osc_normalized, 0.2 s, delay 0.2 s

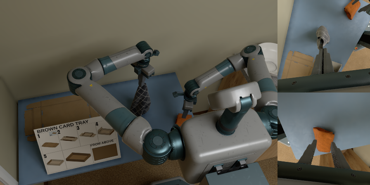R 453 -91 113, 0 0 -100, 93 -36 0, 46. L 563 161 338, -1 0 -100, -86 -50 1, 1. Base. Camera -306 437 1550, 55 -17 -82, -24 -97 4

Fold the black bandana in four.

[0.000, 0.000, 0.000, 0.000, 0.000, 0.000, 0.27, 0.000, 0.000, 0.000, 0.000, 0.000, 0.000, 1.00, 0.000, 0.000, 0.000]
